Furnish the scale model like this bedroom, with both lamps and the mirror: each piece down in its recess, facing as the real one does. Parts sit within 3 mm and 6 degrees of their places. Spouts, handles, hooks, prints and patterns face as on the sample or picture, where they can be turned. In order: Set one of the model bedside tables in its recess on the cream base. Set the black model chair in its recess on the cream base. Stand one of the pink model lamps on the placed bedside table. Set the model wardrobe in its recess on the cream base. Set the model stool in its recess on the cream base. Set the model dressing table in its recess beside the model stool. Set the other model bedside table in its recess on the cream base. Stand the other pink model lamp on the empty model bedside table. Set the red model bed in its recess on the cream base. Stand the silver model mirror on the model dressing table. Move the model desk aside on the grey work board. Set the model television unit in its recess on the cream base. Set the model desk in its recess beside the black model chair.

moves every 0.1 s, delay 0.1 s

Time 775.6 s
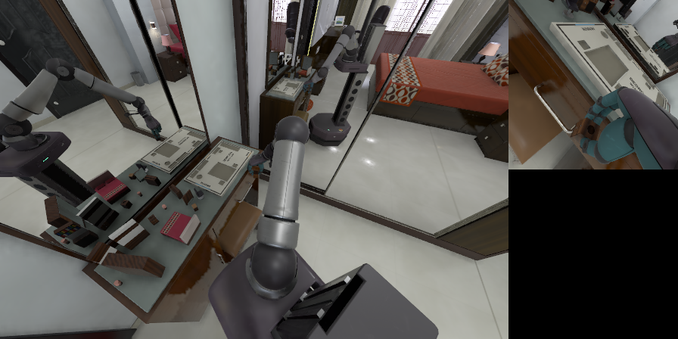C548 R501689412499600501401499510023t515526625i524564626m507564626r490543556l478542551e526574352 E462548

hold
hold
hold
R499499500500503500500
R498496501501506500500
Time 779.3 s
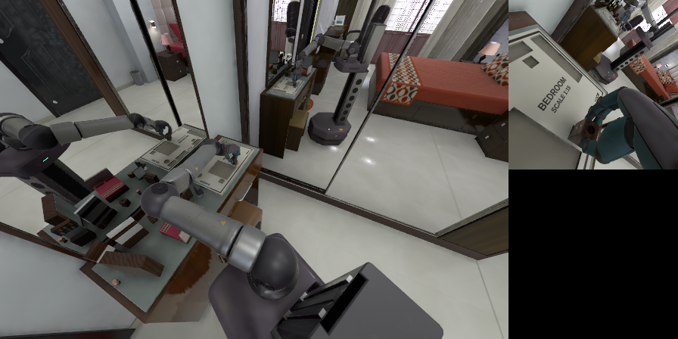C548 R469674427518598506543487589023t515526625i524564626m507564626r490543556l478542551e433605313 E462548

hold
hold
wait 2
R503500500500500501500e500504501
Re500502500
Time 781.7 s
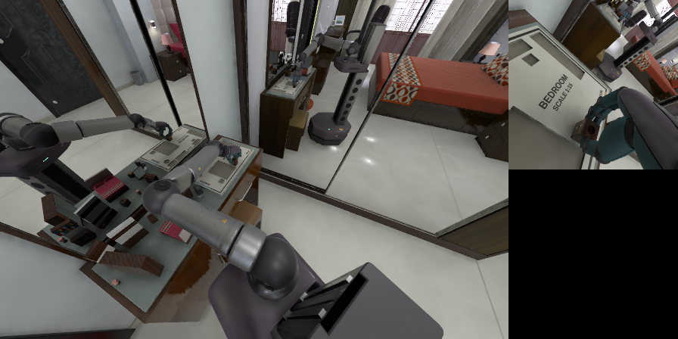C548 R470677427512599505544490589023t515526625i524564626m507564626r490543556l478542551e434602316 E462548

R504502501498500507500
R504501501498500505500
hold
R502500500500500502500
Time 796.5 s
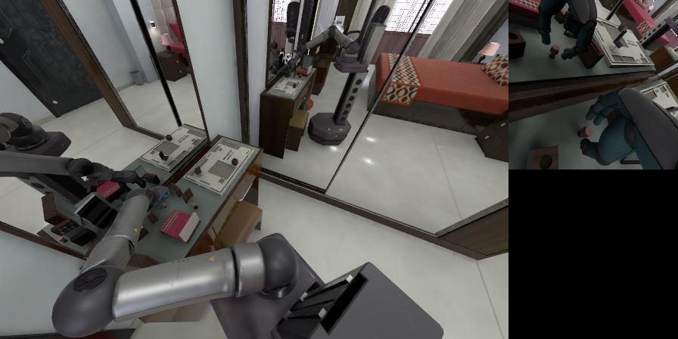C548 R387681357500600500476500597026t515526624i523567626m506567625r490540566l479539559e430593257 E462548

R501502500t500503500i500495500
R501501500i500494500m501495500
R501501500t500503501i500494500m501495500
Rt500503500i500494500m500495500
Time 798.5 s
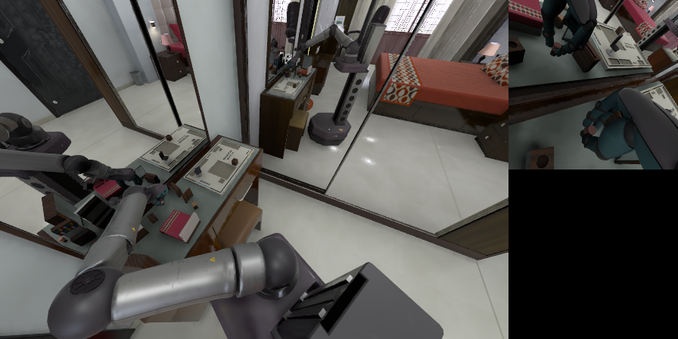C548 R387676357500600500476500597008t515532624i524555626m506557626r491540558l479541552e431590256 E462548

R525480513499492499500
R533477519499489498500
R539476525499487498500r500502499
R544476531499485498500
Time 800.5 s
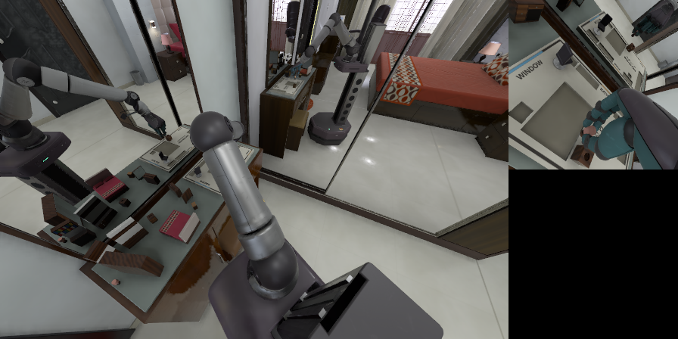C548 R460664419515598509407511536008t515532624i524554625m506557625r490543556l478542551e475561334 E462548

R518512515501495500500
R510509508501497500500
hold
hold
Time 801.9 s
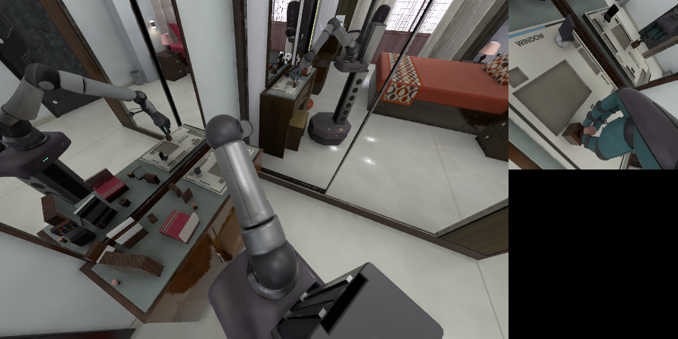C548 R468669426515598512405511528008t515532624i524554625m506557625r490543556l478542551e479568342 E462548

R500503498
R500502498
R499501498
R499500498500500501500
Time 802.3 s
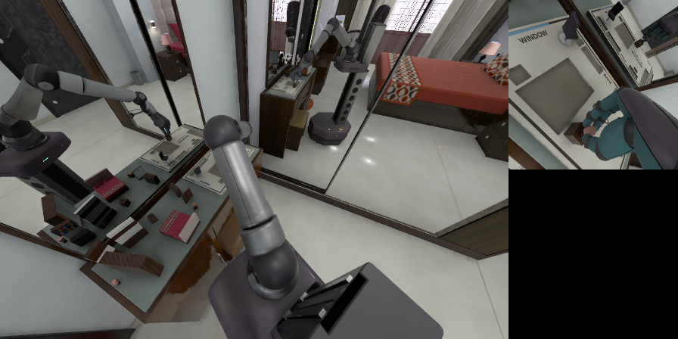C548 R468670425517598513405513528008t515532624i524554626m506557625r490543556l478542551e478568341 E462548

R500499499499500502500
R503500500497500505500
R504501501495500508500
R505502502494500510500
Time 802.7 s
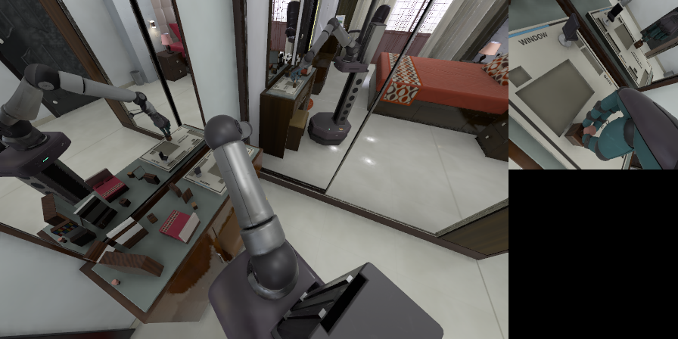C548 R468670425515598512404512527008t515532624i524554626m506557625r490543556l478542551e479568342 E462548

R505502503493500510500
R505502502494500509500
R504501502494500508500
R503501501496500506500
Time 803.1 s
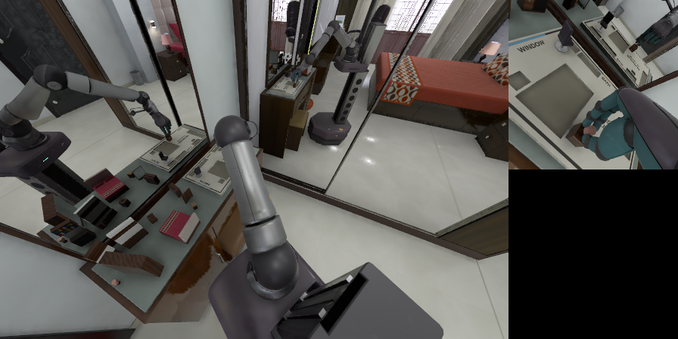C548 R469671426504600504404503527008t515532624i524554626m506557625r490543556l478542551e484571346 E462548

R502500500
hold
hold
hold
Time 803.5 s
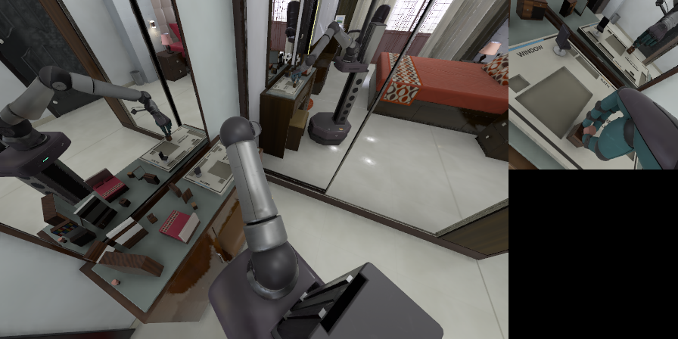C548 R469672426499600501404499527008t515532624i524554625m506557625r490543556l478542551e487573348 E462548

hold
R500501499
Rt502512497
hold
hold
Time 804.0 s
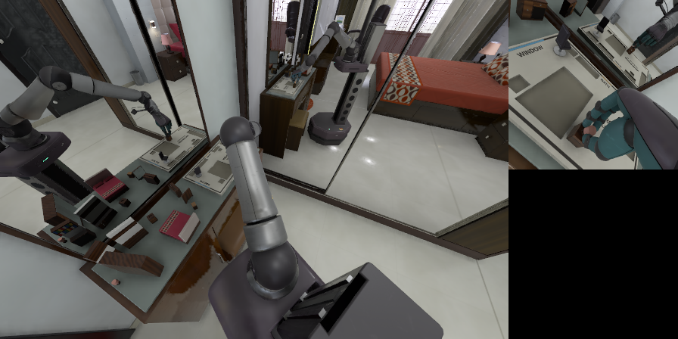C548 R469672426499600501404499527008t515532624i524554625m506557625r490543556l478542551e487573349 E462548

R500500499t501506499i499497499m500497499
Rt499500500i499500500m500500501
Rt500498500i500502500m500502500
Rt500496500i500504500m500504500
R501499499t500491499i501514500m500512499r500499502l500499501
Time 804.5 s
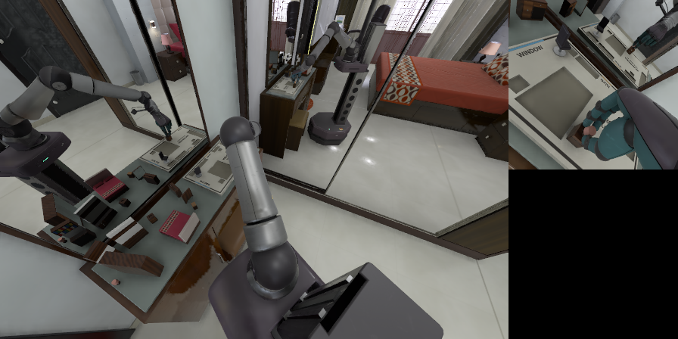C548 R469672426499600501404499527011t514530625i524556626m506558625r490543556l478542551e487573349 E462548

R500498498i500515500m500512500r500497503l500498504
R499496495500499500500t500497500i500509500m500507500r500498506l500499503
R496495491500498501500t500501500r500499504l501499505
R491492482499495501500r500500503l501499504
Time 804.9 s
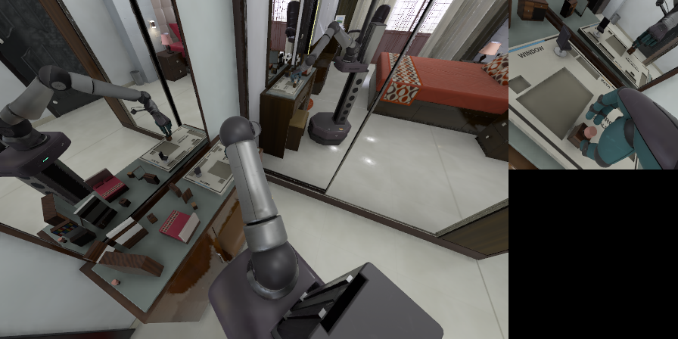C548 R469671425499600500404499526031t514523624i524569626m506569625r490540561l478540554e487573348 E462548

R485489472498492501500t501495500i500506500m500506500r500500502l501499504e491486487
R479486461498488500500t501487500i500513500m500513500r500500502l500500502
R474485453498486500500r500500502l500500502
R470483447497483500500r500500502
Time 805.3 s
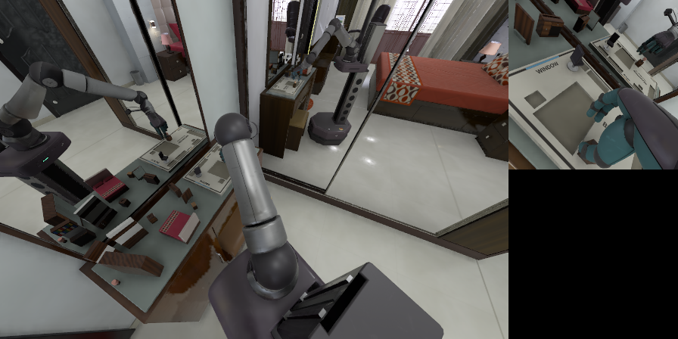C548 R464668416498600499401499517046t515516624i524577626m506578625r490540564l479539559e485568344 E462548

R468483443496481500500r500500502
R467483441495480500500e486479474
R466483440495478500500e485481474
R466483440495477499500e485483474
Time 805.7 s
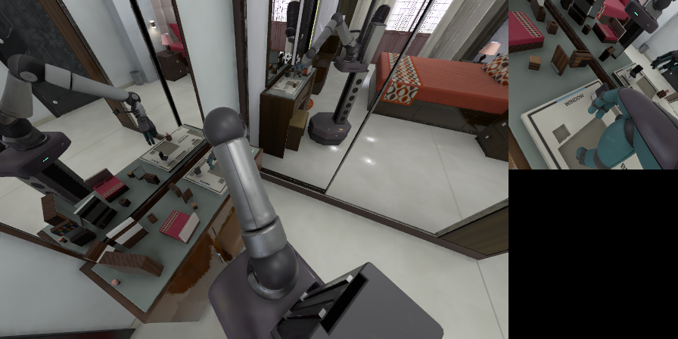C548 R452662397499600494400499495055t515511624i524582626m506582625r490540566l479539560e481559336 E462548

R466483440495477499500e487484474
R466483439495477499500e488486474
R466483439495476499500e488487474
R466483439495476498500e487489475
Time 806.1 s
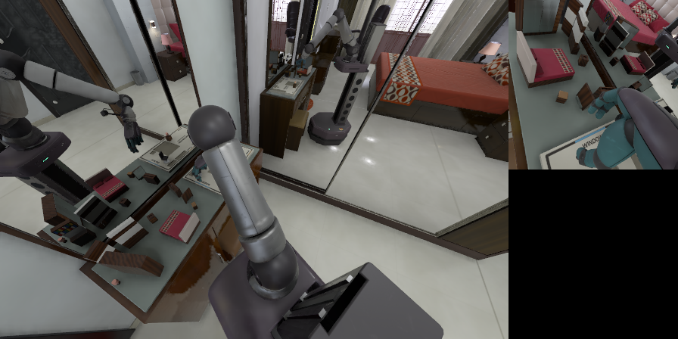C548 R441657376503599489405499468055t515511624i524582626m506582625r490540566l479539560e476553326 E462548

R465484440495476498500e487491476
R466485440495476497500e487492476
R465485439495476497500e486494477
R466485439496476497500e486495477
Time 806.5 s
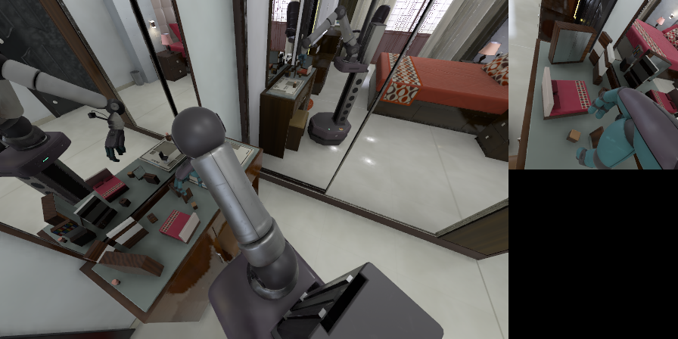C548 R429652356509599485418499442055t515511624i524582626m506582625r490540566l479539560e472550318 E462548

R465486439496476497500e485497477
R466486438497476496500
R465487438497476496500
R465488438497477496500
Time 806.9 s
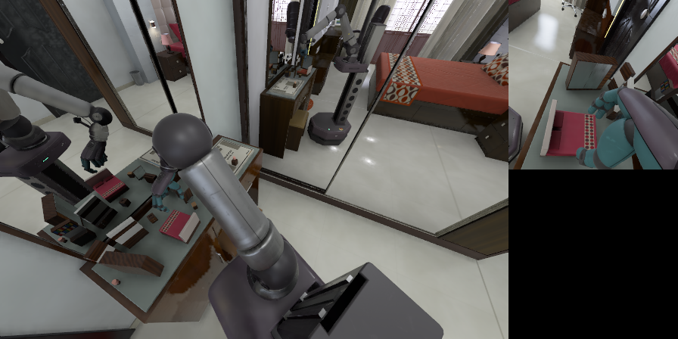C548 R417647335518597485438500422055t515511624i524582626m506582625r490540566l479539560e467548310 E462548

R465489438497477496500
R466491438498478496500e477509479
R466492438498479496500e475511478
R467495439498480497500e474513479
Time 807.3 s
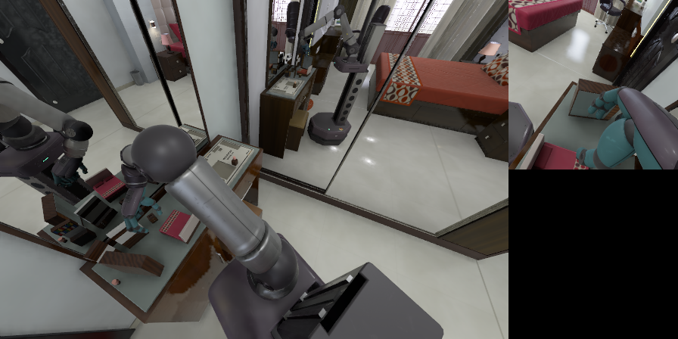C548 R405643314526596489461500408055t515511624i524582626m506582625r490540566l479539560e461550303 E462548

R469498443499482497500e474516481
R472501449499484497500
R476505456500487498500
R482508466500490498500
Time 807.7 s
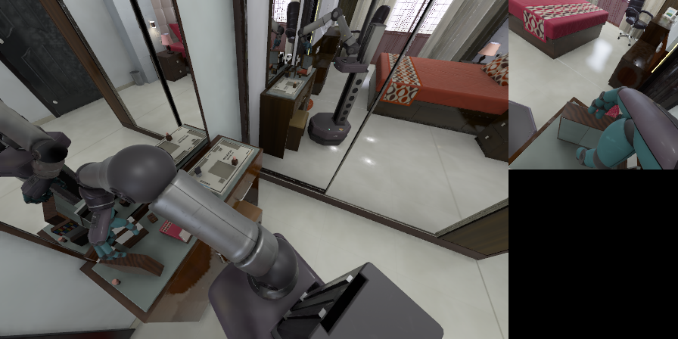C548 R394643295532595494482500402055t515511624i524582626m506582625r490540566l479539560e453554296 E462548

R488511476500493499500
R494508486
hold
hold
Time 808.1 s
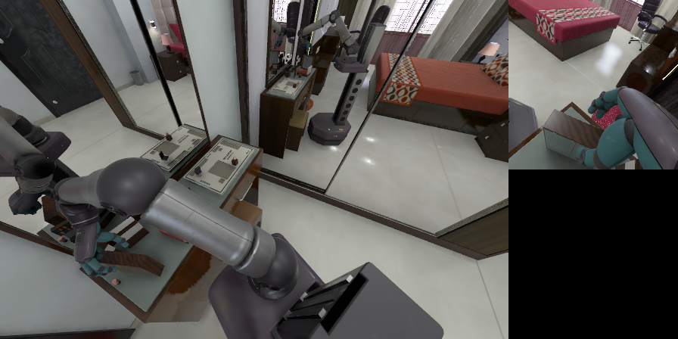C548 R390646287534594497490500401055t515511624i524582626m506582625r490540566l479539560e447559293 E462548

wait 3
R502499501
hold
R503498501
hold
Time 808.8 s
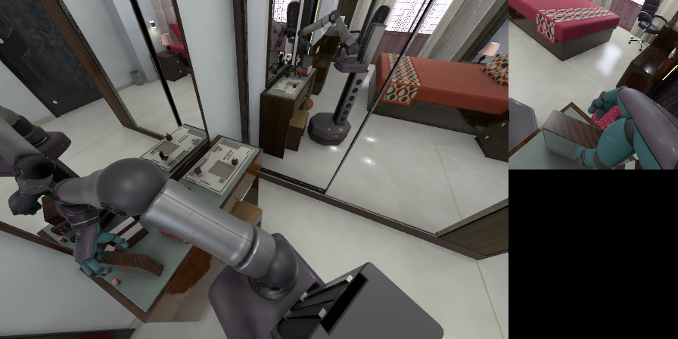C548 R390646287534594496490500401055t515511624i524582626m506582625r490540566l479539560e447559293 E462548

hold
R501499500
hold
R501500500
R501505500
R501510500500499500500
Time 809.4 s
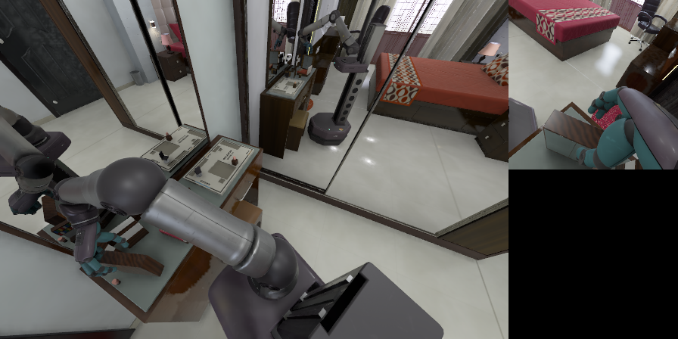C548 R390646288534594496490500401055t515511624i524582626m506582625r490540566l479539560e447559293 E462548

R501515500
R501515500t500506500i500495500m500495500
R502512500
R502509499t500506500i500495500m500495500
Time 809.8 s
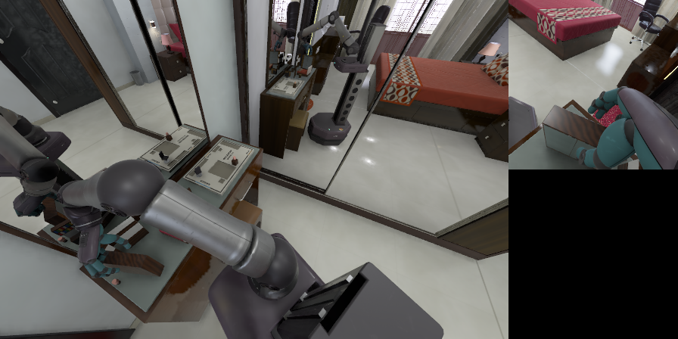C548 R390650288534594497490500400053t515512624i524581626m506581625r490540566l479539560e446561294 E462548

Rt499504500i500494500m500495500
R501503499t499504500i500494500m500495500
R501502500i500494500m500495500
Rt500503500i500494500m500495500
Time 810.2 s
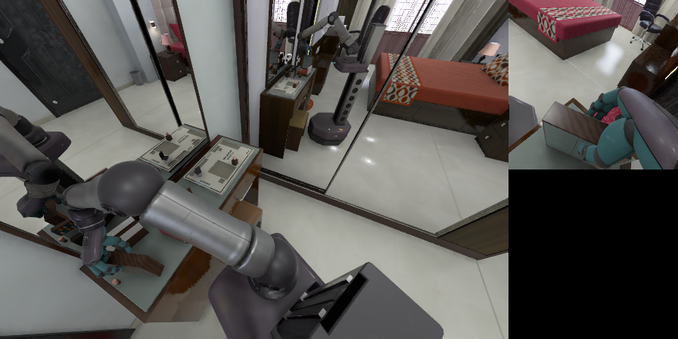C548 R390653288534594497490500400039t515519624i524573626m506574625r490540566l479539560e445562294 E462548

Rt500503500i499499500m500495500
Rt501500500i499498500m501500500
Rt501510498i499494498m500497498r500500499l500500499
Rt502519496i499489497m500492497r500500497l501500497
Rt502524494i499487496m499489496
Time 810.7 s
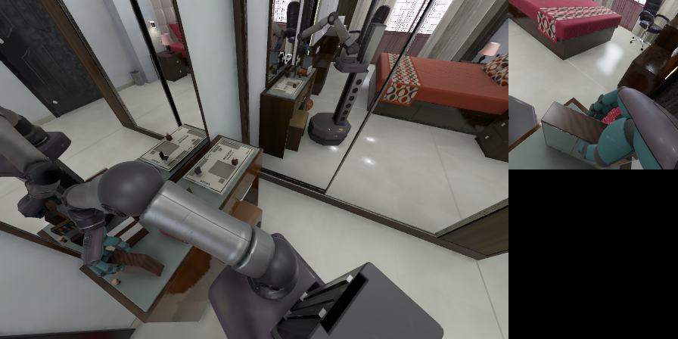C548 R390653288534594497490500400035t515520624i524570626m506571625r490540566l479539560e445562295 E462548

Rr500500497
R501495500t501524494i498487497m500489497r500500497l501500497
R501491500
R501483499r500500497
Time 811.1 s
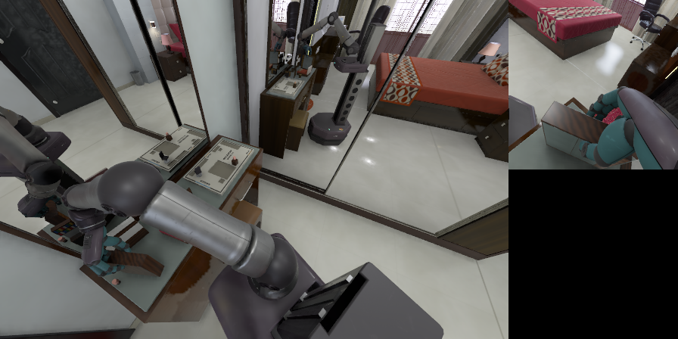C548 R390653288534594497490500400032t515522624i524569625m506570625r490540562l479539556e445562294 E462548

R502478499t503523494r500501497l500500498e505492495
R502481499
R501487500
Rr499501498l500501498
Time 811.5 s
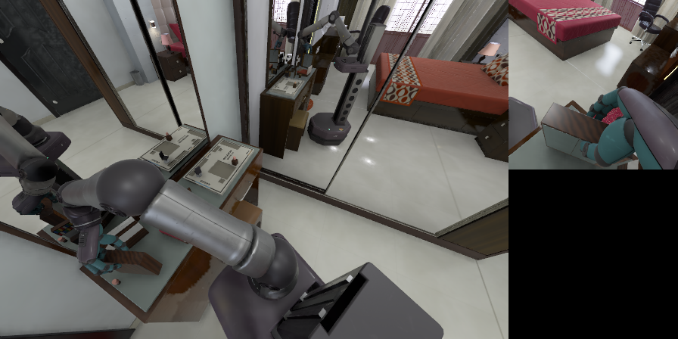C548 R390648288534594497490500400032t514522624i523569626m507570625r490541558l479539554e447560293 E462548

hold
hold
hold
R503495502500503500500t504524494m499488496r500502499l500501499
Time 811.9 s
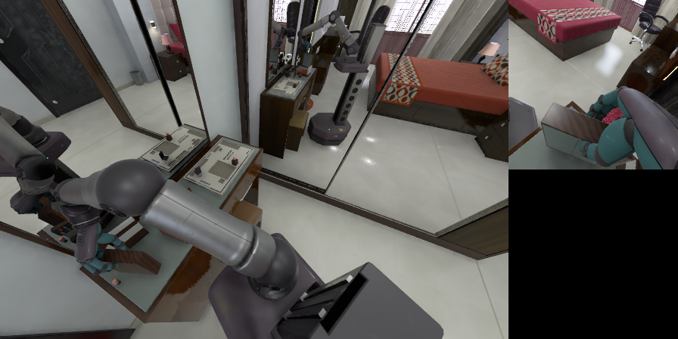C548 R390647288534594497490500400032t514522624i523569626m507570625r490541557l479540552e447560293 E462548

R504492506500506500500
R506489512500511500500
R508488516499514500500
R511488521499517501500
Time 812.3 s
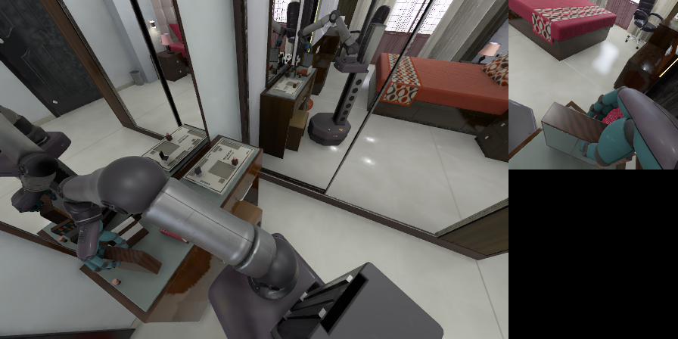C548 R391646290534594495484500401032t515522624i523569626m506570625r490543556l478541551e449558294 E462548

R512488525499520501500
R513487528500522501500
R514487531500524500500
R516487534499524500500
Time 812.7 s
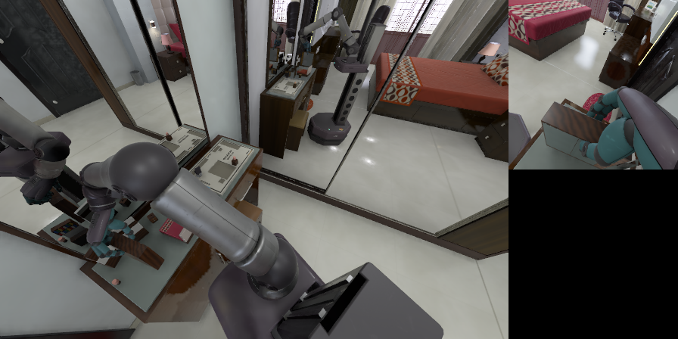C548 R394642297531594486463499407032t515522624i523569626m506570625r490543556l478541551e455553297 E462548

R517487537499524501500e521486506
R518487539499524501500
R519486541500524501500
R519486543500524501500
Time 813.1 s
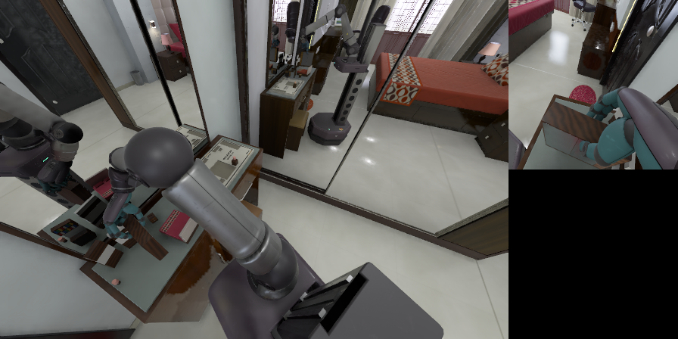C548 R399639309525594477438498421032t515522624i523569626m506569625r490543556l478541551e462548300 E462548

R520487544500524501500
R520487545500525501500
R520487546500525501500
R521487548500524501500
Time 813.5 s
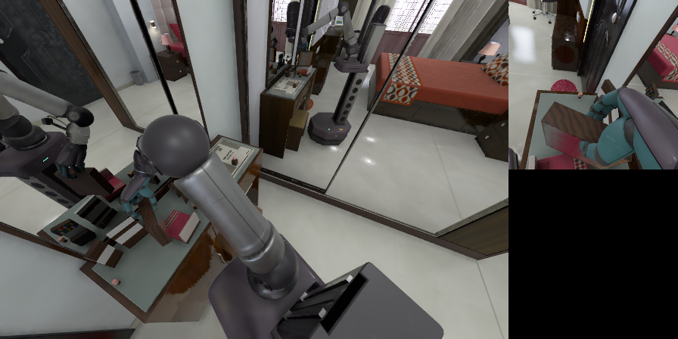C548 R405635323517594471418497442032t515522624i523569626m506569625r490543556l478541551e469544302 E462548

R521488549500524501500e512496507
R522489550500524501500e510497506
R522489550500524501500
R522489550500524501500
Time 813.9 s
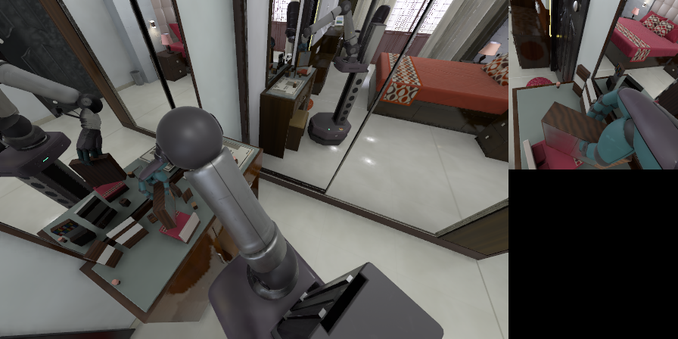C548 R411631340507594467405496468032t515522624i523569626m506569625r490543556l478541551e474542304 E462548

R522490551500525501500
R522490551500525501500t502524493i499487497m500489496l500501500
R522491551500524501500
R522491551501524501500
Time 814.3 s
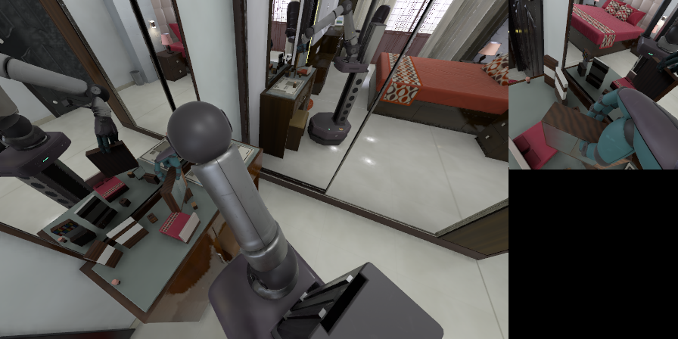C548 R418629357496594467400495497032t515522624i523569626m506569625r490543556l478541551e478541307 E462548

R522492551501524501500
R522493551501525501500e501504510
R522494551501524501500e499505510
R522494551501524501500
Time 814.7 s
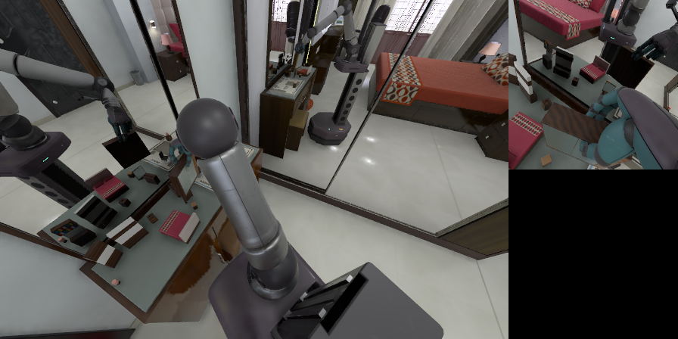C548 R424627374486594469403494525032t514522624i524569626m506570625r490543556l478542551e480542310 E462548

R522494551501524501500
R522495551501525501500
R521496550501525501500
R521497550502525501500
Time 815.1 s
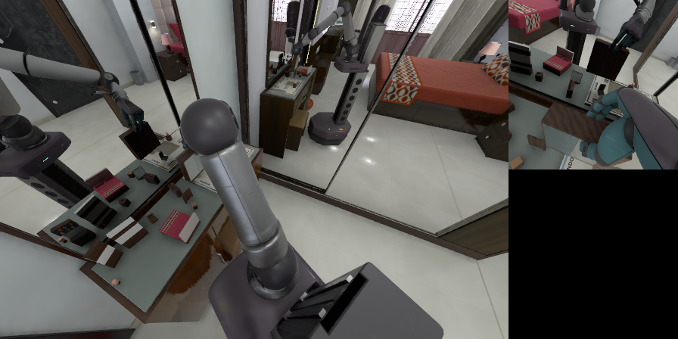C548 R431625392477594475415493552032t514522624i524569626m506570625r490543556l478542551e480544314 E462548

R520498549502524501500
R520499548502524501500e492511513
R520500548502525501500
R519501547502525501500
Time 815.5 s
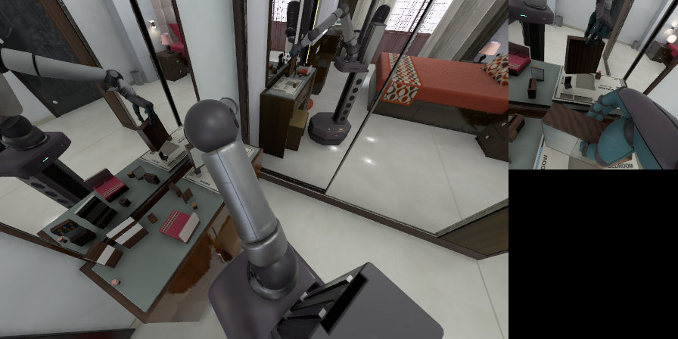C548 R437626410470594484433491574032t514522624i524569626m506570625r490543556l478542551e479547318 E462548

R518502546502525500500
R518504545501524500500
R517505544501524500500
R516506543502524500500
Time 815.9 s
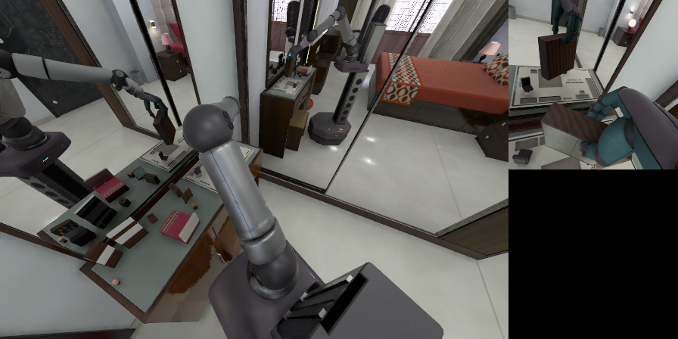C548 R443627426467594495457490590032t514522624i524569626m506570625r490543556l478542551e475551323 E462548

R515507541502525500500
R515508539502525500500
R514509538502525500500e475531513
R513511536502524499500
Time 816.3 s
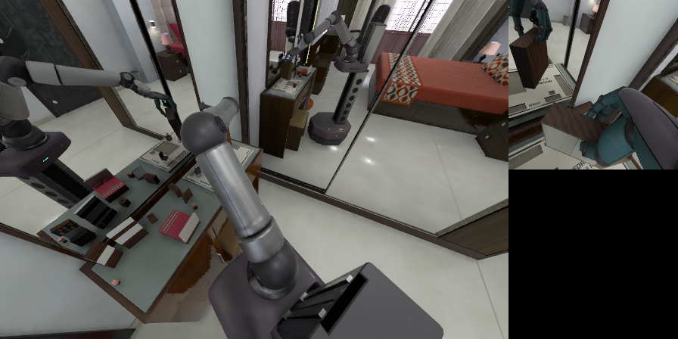C548 R448630441467594505485489598032t514522624i524569626m506570625r490543556l478542551e470559328 E462548

R512512534502524499500
R511513531501524499500
R511514529501524500500
R509516525501523500500
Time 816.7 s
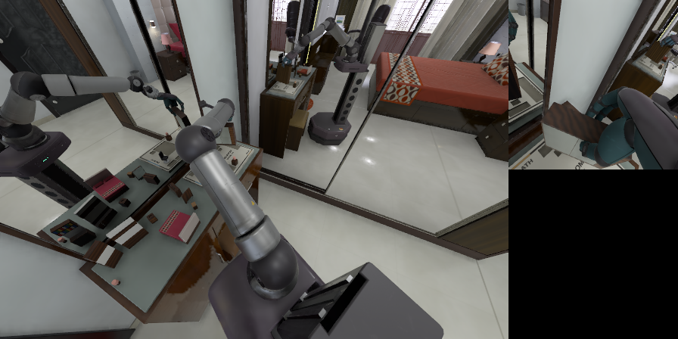C548 R453635454471594515513488598032t514522624i524569626m506570625r490543556l478542551e462571332 E462548

R508518522502521499500
R506519518502518499500
R505519514501515499500
R504515510501511500500
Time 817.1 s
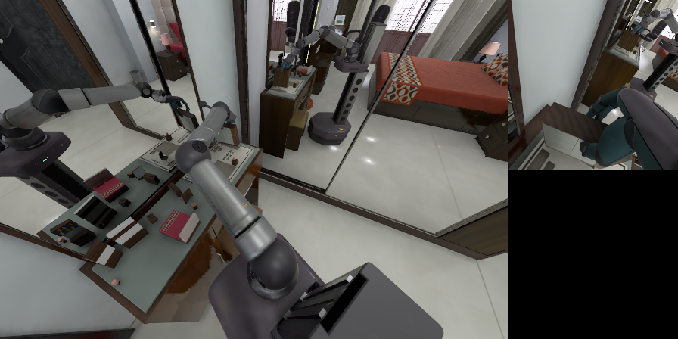C548 R456642463477595523537487592032t514522624i524569626m506570625r490543556l478542551e455586336 E462548

R503510505500507500500
R502504502
hold
R502499499
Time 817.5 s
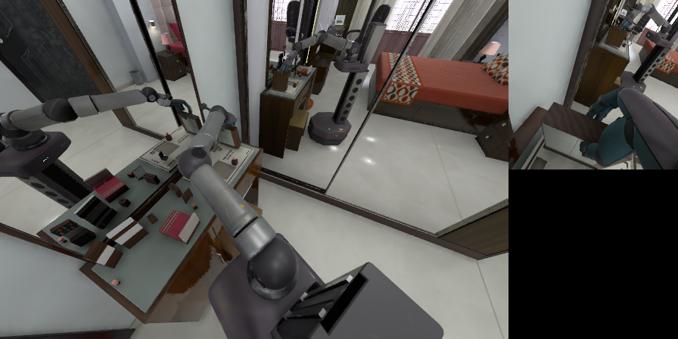C548 R456646466479595525546487588032t514522624i524569626m506570625r490543556l478542551e454593338 E462548

hold
hold
hold
hold
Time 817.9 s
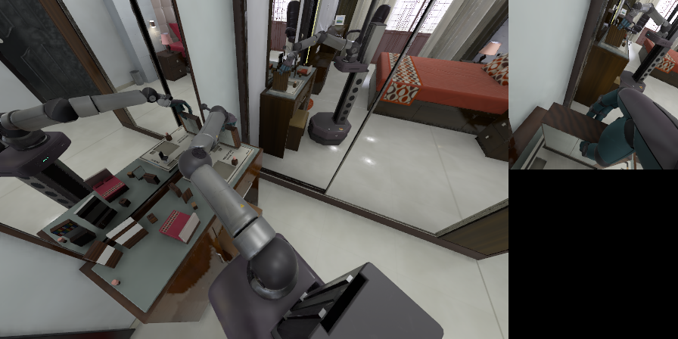C548 R457647466479595525546487588032t514522624i524569626m506570625r490543556l478542551e454594339 E462548

R500497498
hold
hold
hold
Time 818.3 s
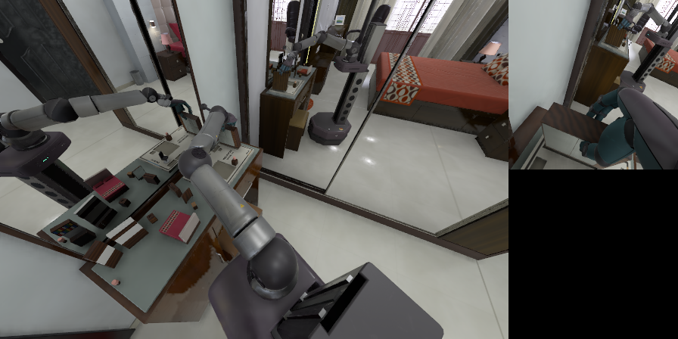C548 R457647466479595525546487588032t514522624i524569626m506570625r490543556l478542551e454594338 E462548

hold
R500496499502500500500t504524493i499488497m499489496
R500496498502499499500
R499498498502499499500
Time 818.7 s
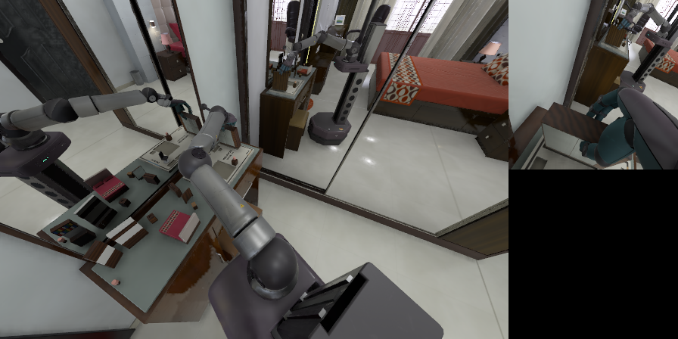C548 R456647466479594525546486588032t515522624i524569626m506570625r490543556l478542551e454594338 E462548

R500501498
R500503499
R501503499
R499501498
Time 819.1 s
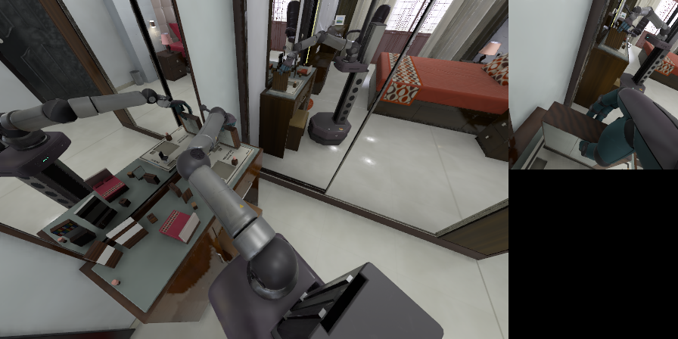C548 R456647465480594527545485588032t516522624i524569626m506570625r490543556l478542551e453594338 E462548

R497499497
R494498497
R494497497t502524493
R496497498500500501500
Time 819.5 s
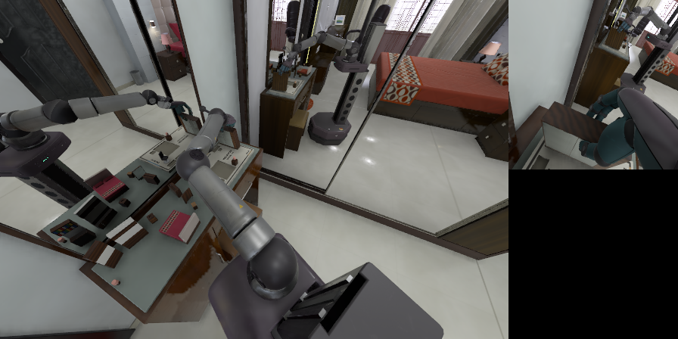C548 R455648465480594527545485588032t516522624i524569626m506570625r490543556l478542551e453594337 E462548

R499498499499500501500
R502499502498500502500
R504500504497500503500
R505500505496500504500
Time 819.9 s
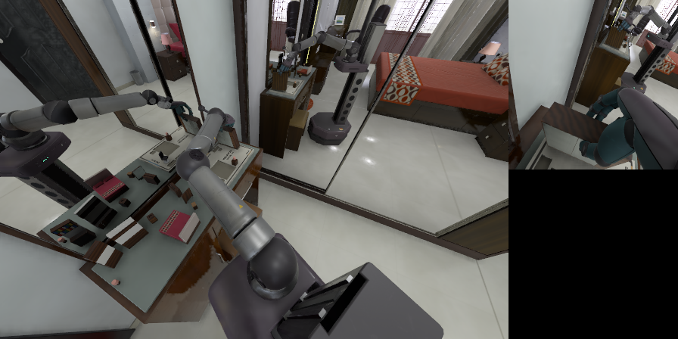C548 R454648465479594526545486588032t515522624i524569626m506570625r490543556l478542551e453594338 E462548

R505500505496500504500
R506500504496500504500
R506501504496500504500
R507501504496500503500
